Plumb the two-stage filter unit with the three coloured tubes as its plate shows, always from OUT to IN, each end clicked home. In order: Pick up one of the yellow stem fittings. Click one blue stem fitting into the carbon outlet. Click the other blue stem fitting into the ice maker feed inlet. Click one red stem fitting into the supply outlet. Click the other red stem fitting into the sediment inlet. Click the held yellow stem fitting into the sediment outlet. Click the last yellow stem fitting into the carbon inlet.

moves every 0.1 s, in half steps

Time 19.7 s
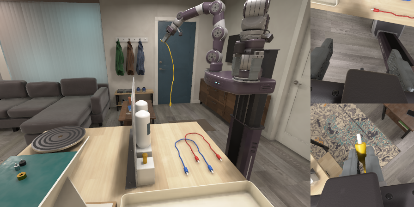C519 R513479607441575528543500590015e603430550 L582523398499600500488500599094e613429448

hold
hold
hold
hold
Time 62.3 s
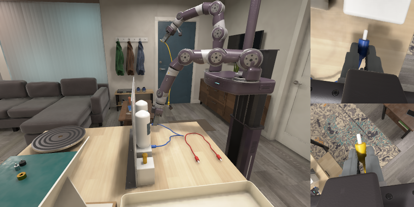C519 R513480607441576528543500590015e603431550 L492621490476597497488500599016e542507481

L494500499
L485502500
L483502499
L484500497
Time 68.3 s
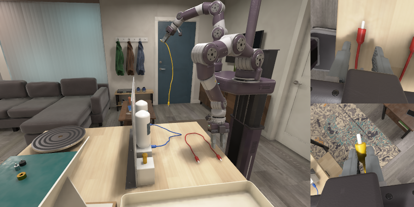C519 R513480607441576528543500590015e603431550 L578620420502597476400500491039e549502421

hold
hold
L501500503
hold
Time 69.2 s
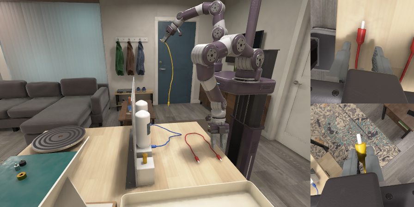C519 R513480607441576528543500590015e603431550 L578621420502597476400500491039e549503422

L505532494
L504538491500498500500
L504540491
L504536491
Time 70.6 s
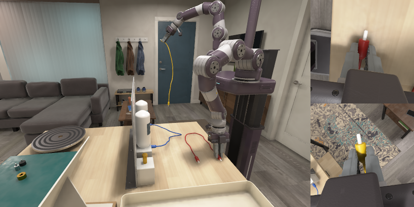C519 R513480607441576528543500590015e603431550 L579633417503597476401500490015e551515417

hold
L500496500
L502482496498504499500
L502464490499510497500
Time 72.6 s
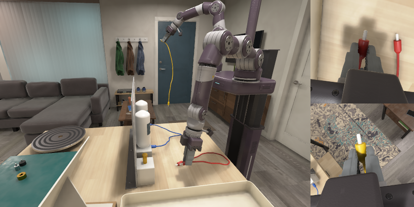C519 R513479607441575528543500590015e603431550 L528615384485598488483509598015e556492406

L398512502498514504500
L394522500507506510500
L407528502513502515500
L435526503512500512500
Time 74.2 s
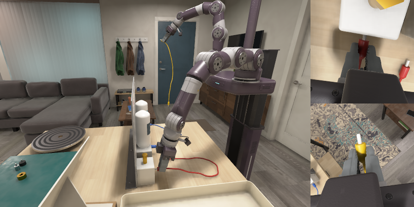C519 R513479607441575528543500590015e603431550 L502622383477597498487499599015e551511410

L479498497
L475498497
L471498496
L471498496499500502500
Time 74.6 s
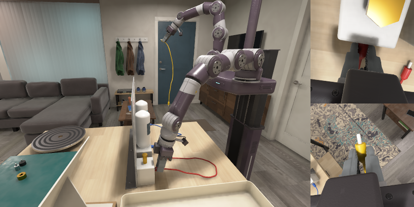C519 R514479607440575528543500590015e603430550 L500622383479598498487499599015e550514411

L469498495
L469498495496500509500
L469500495497500516500
L471500496497500516500
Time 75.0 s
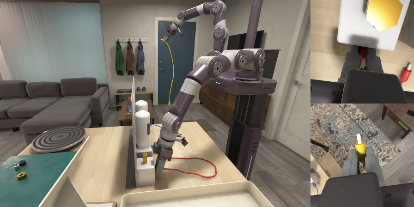C519 R514479607440575528543500590015e603431550 L499622383476597498487499599015e550515411

L486498498499502508500
L496498498498500499500
L498498499499500497500
hold
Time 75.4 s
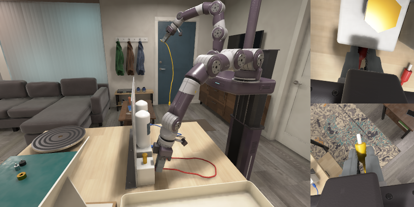C519 R513480607441576528543500590015e603431550 L499622383477597497487500599015e550514411

hold
hold
hold
hold
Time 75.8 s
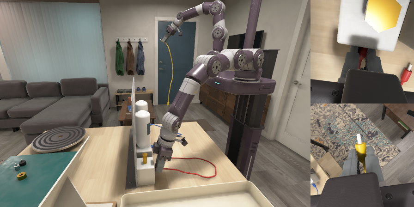C519 R513479607441575528543500590015e603431550 L499622383477597497487500599015e550514411

hold
L498498499
L502498501
L504498500
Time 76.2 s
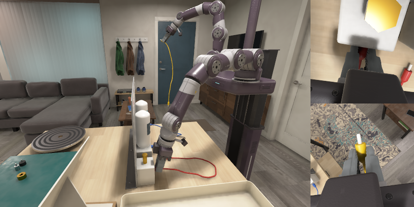C519 R513480607441576528543500590015e603431550 L499622383476597497487500599015e550514411

hold
hold
hold
hold
L504498500500500500523
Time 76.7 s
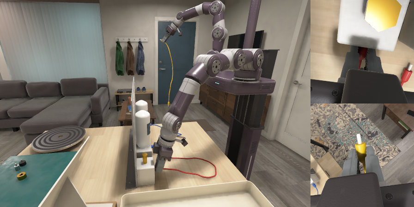C519 R513480607441576528543500590015e603431550 L499622383476597497488500599015e550513411

hold
hold
hold
L504496502
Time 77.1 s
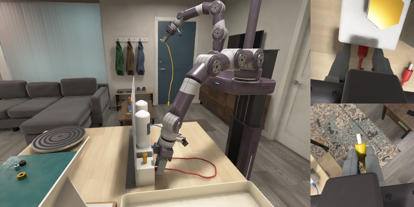C519 R513479607441575528543500590015e603431550 L499622383476597497488500599038e550513410

L512486503501500498500
L524472506501498494500
L542456519495498487500
L554446536488500479500
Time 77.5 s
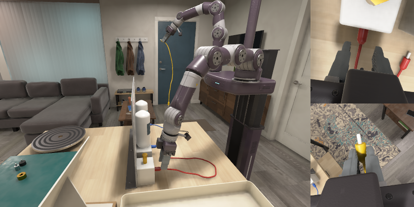C519 R513479606441575528543500590015e603431550 L505615385482598495487503599038e550505411

L556450556483504479500
L550464569485508484500
L534478570495508502500
L520488562502506521500
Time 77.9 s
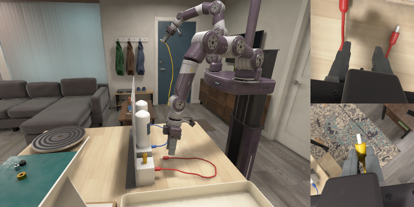C519 R513480607441576528543500590015e603431550 L513609399486598488491511599038e548491420

L515492553507502532500
L517494554510502531500
L523502565514504513500
L528510570515506496500
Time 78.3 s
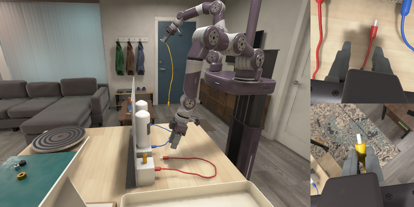C519 R513479606441575528543500590015e603431550 L517609410472596495492503600038e549487421

L521520551510506492500
L513524525505504494500
L507516508
hold
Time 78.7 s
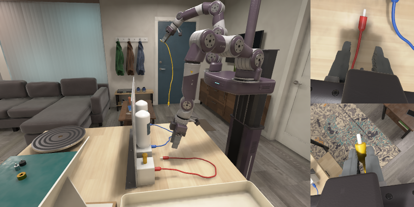C519 R513480607441576528543500590015e603431550 L519613415476597499495500600038e547489423

hold
hold
hold
hold
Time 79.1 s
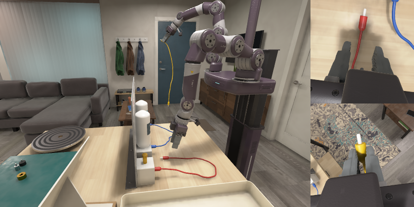C519 R513479607441575528543500590015e603431550 L519613415476597499495500600038e547489423

L496510500
L490522498
L484534497
L477542496
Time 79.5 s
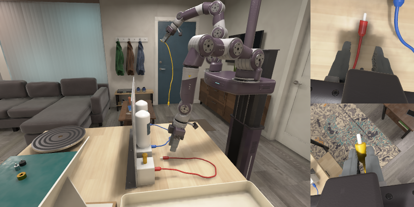C519 R513479607441576528543500590015e603431550 L516618415476597499495500600038e546494423

L477550498
L477550498
L479546497
L486542498
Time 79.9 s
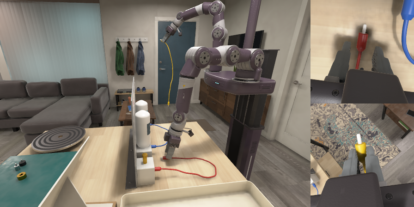C519 R513480607441576528543500590015e603431550 L511629414476597499495500600038e543505424

L490530498
L494518499
L498506499
L500502500
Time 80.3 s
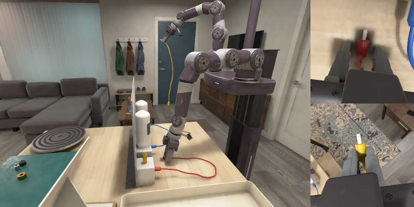C519 R513479607441576528543500590015e603431550 L510633414476597499495500600038e543511424

hold
hold
L502498501500500500462
hold
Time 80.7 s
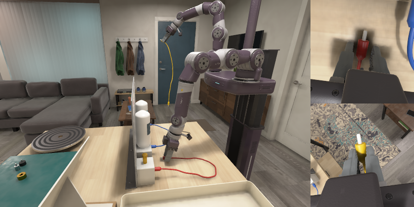C519 R513480607441576528543500590015e603431550 L510633414476597499495500600017e543511424

hold
hold
L503496499
L503482499
L502464501
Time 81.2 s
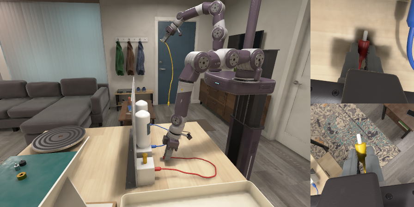C519 R513480607441576528543500590015e603431550 L510631414476597499495500600015e543510424

L504436502502498501500
L503416508503498499500
L499422537505498498500
L491444568507496499500
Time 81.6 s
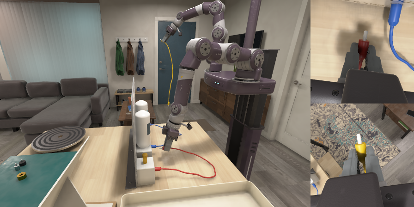C519 R513479607441575528543500590015e603430550 L509617416475597500493499600015e544495426

L484468589509496500500
L481484599509496500500
L479498600511496500500
L476506597510496502500
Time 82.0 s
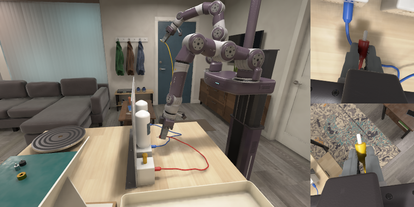C519 R513480607441576528543500590015e603431550 L504613436475597505490493599015e541492439

L472526582508496501500
L472542562506496501500
L478542534
L484530510
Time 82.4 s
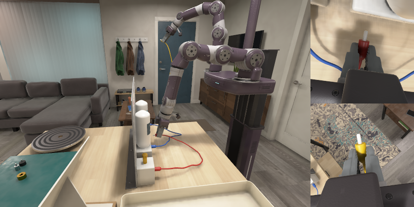C519 R513480607441576528543500590015e603431550 L498620449474596508487489599015e538500448

L492516499502500501500
hold
hold
hold
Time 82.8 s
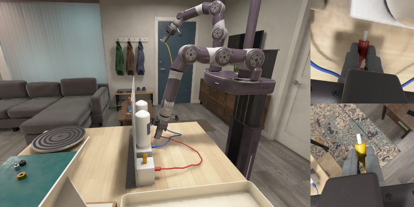C519 R513480607441576528543500590015e603431550 L497622449474596509487488598015e538502448

hold
hold
hold
L494498499501500498500
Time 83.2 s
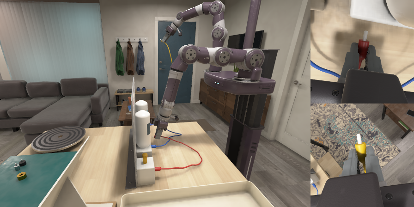C519 R513480607441576528543500590015e603431550 L497622449474596509487488598015e538502448

L488498497
L487498494499500497500
L487498494
L486500496
